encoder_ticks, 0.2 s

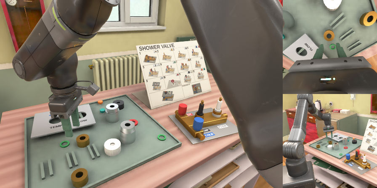R joints -61 51 72 0 57 154, 397 473 71, 0 -1 -100, -100 4 0, 42. Torso joints 491. Base. Camera -36 252 418, 89 1 -45, 3 -100 3
1353,2626,2870,2044,2699,3798,42,491,0,0,2048

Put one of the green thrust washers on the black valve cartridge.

1332,2657,2834,2046,2702,3818,42,491,0,0,2048
